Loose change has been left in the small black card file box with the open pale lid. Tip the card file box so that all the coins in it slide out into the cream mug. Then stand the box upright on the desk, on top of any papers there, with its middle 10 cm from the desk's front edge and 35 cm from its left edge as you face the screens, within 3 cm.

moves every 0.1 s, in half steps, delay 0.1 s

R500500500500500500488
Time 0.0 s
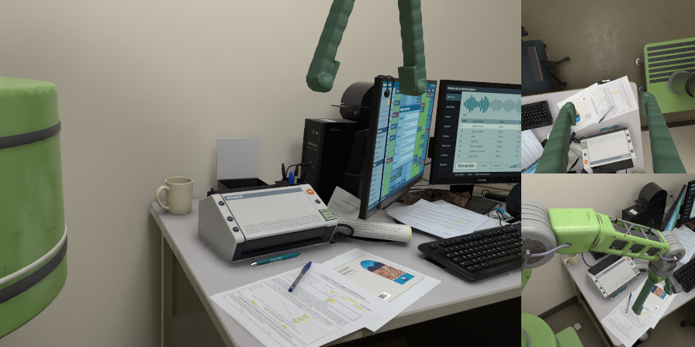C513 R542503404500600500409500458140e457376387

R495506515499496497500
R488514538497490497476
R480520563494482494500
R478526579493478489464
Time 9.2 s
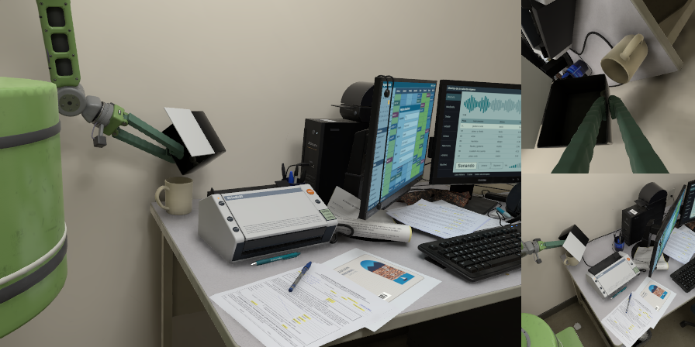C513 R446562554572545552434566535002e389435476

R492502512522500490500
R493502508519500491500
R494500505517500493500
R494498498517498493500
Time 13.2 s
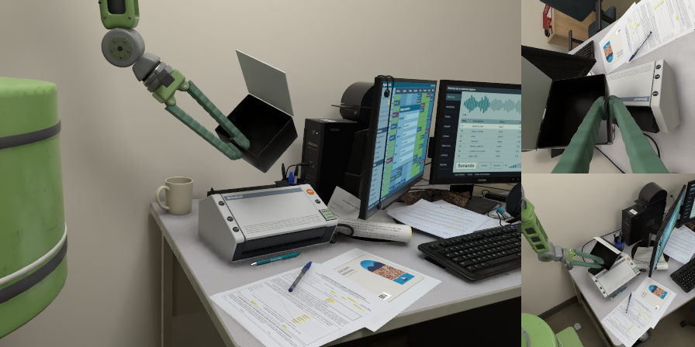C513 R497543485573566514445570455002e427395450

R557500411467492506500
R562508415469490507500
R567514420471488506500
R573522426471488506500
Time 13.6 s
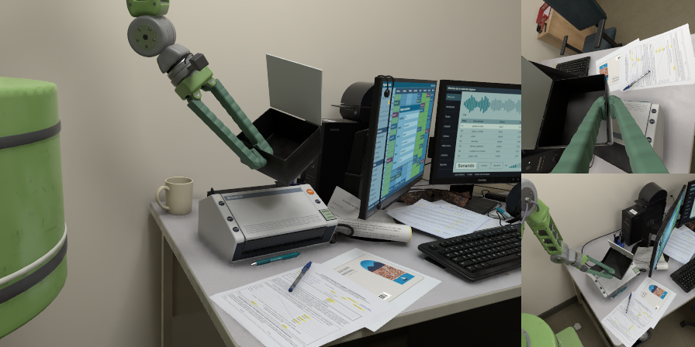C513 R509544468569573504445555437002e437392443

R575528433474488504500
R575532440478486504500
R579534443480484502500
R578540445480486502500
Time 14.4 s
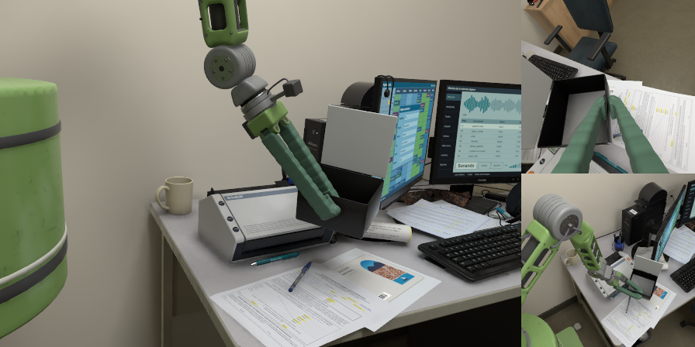C513 R543562441563578493460524412002e466404430

R575558461485484500500
R570558470488484498500
R563558478489484496500
R551558491490486497500
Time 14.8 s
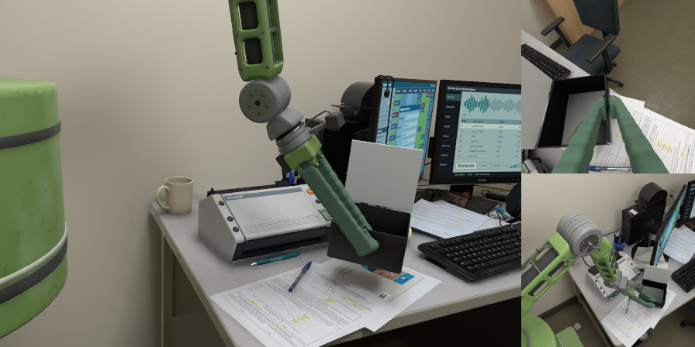C513 R561577432563577491472512405002e482422424

R539554504492490498500
R524548512494492498500
R513542512497494497500
R507532511499496497500
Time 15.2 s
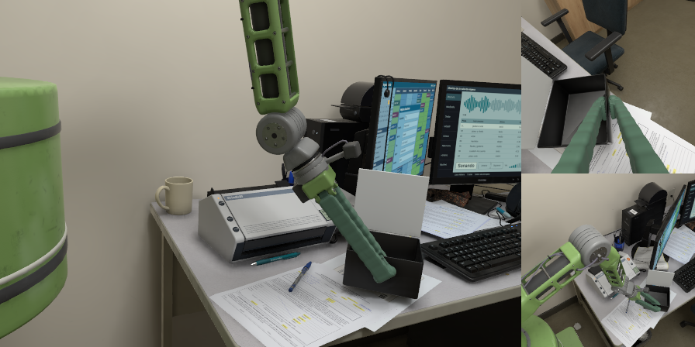C513 R568588433564576490478507403002e486435425

R502524507
R501512504
hold
hold
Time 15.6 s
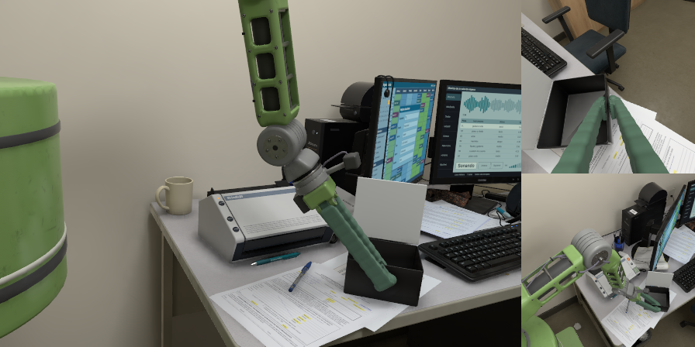C513 R568591434565576491479506402002e487437425

hold
hold
R500500500
hold
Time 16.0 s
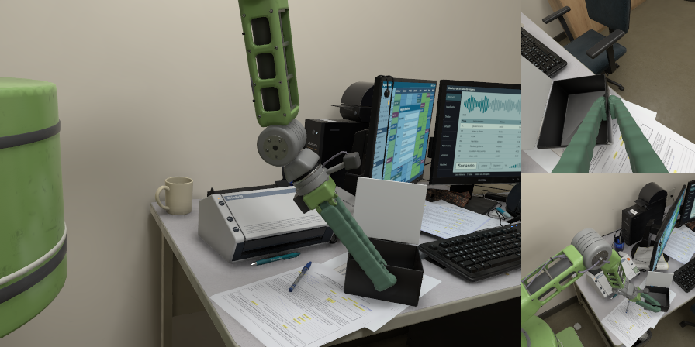C513 R568591434564576491479506402002e487437425

hold
hold
hold
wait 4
R500500500500500500516
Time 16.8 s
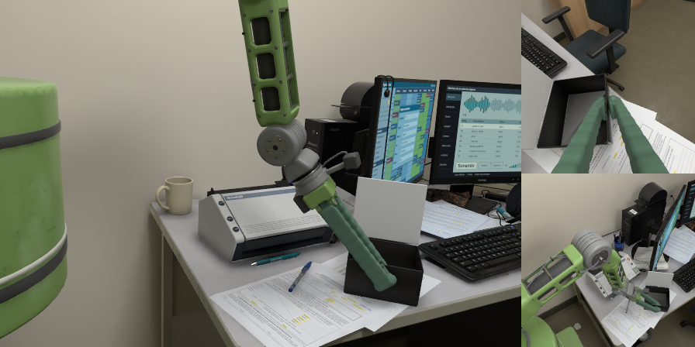C513 R568591434565576491479506402002e487437425

hold
hold
hold
hold
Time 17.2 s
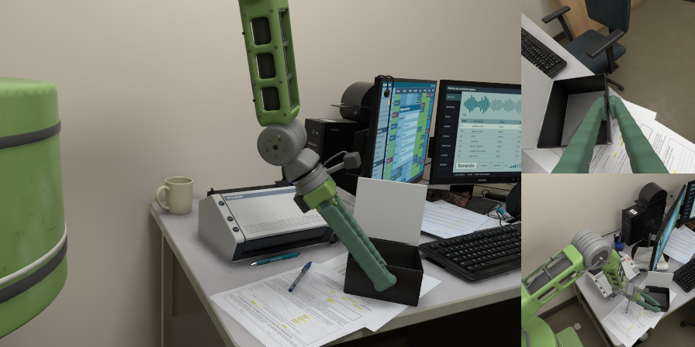C513 R568591434564576491479506402008e487437425

hold
hold
hold
R500500500500500500516
R496490501
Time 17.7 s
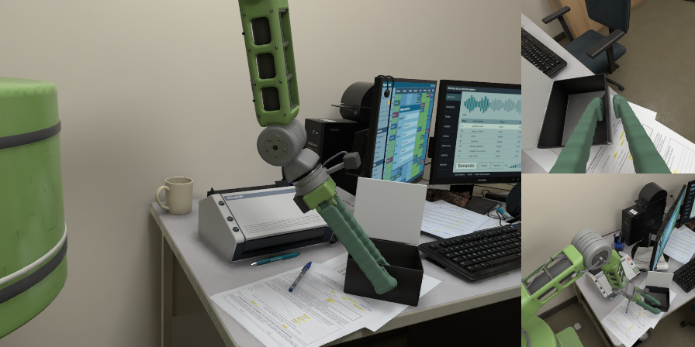C513 R568591434565576491479506402022e487437425

R489476503500500500522
R482458503
R478444504500500500515
R476434503
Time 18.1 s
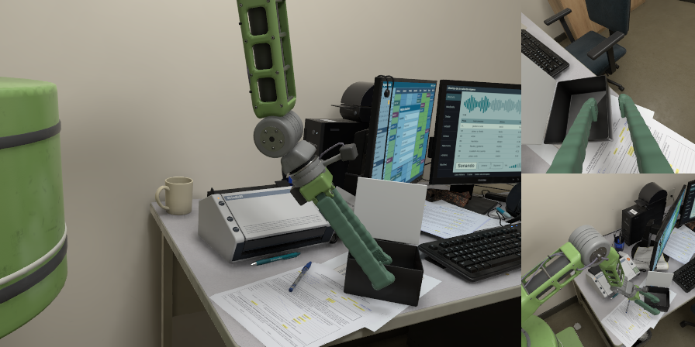C513 R565584435565576491479507402050e484429426

R474426502499500502516
R472424504
R474430502500502500516
R479442502500502500500
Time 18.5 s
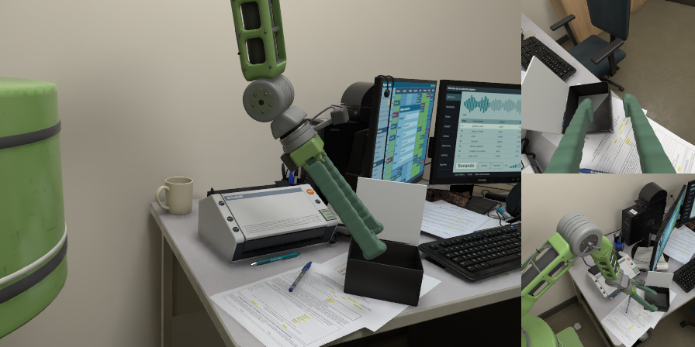C513 R559568435564576492479507402070e477413424

R482452503
R489468501
R496486501
hold
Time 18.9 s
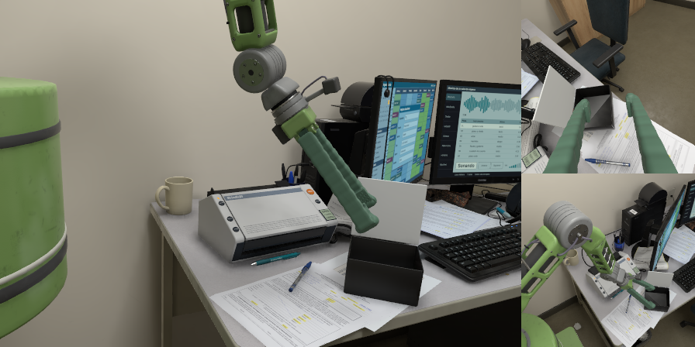C513 R556559436564576491479507403078e473406423

hold
hold
hold
hold
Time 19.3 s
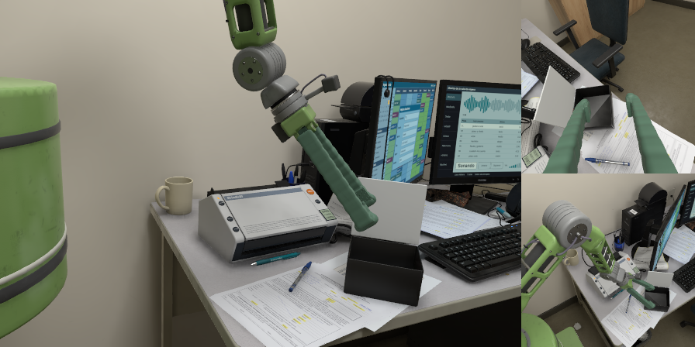C513 R556559436564576491479507403078e473406424

hold
hold
hold
hold
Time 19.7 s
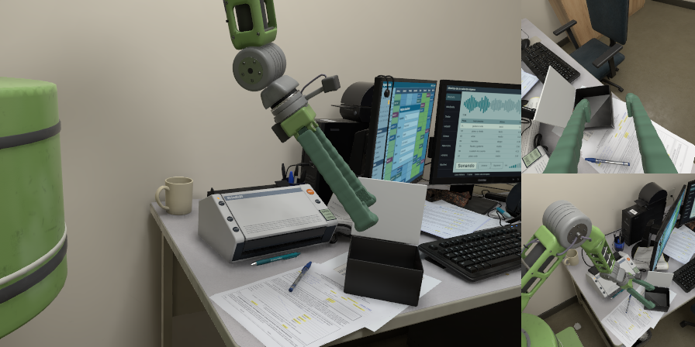C513 R556559436564576491479507403078e473406424

hold
hold
hold
hold
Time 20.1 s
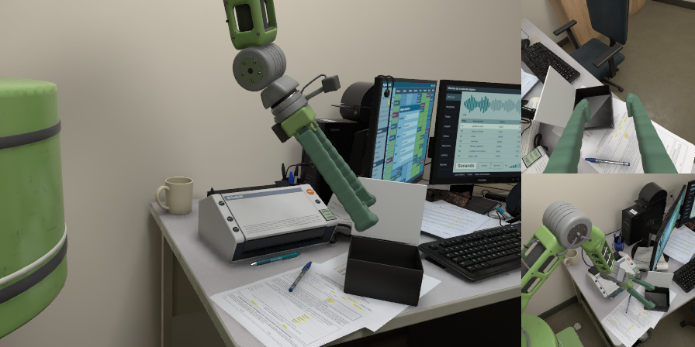C513 R556559436564576491479507403078e473406424

done
